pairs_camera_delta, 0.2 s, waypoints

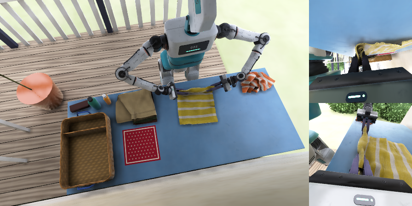R 262 -88 1398, 88 3 48, 17 91 -37, 11. L 433 -110 1393, -85 33 41, 17 91 -37, 11. Base. Camera 1296, -3 -37 -93

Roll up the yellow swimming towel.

R: position x=+0 y=+1 z=+0 grip=-6 | L: position x=+0 y=+0 z=+0 rotation rx=+0.0 ry=+0.1 rz=+0.1 grip=-5 | base forward=+0 left=+0 turn_left=+0.0
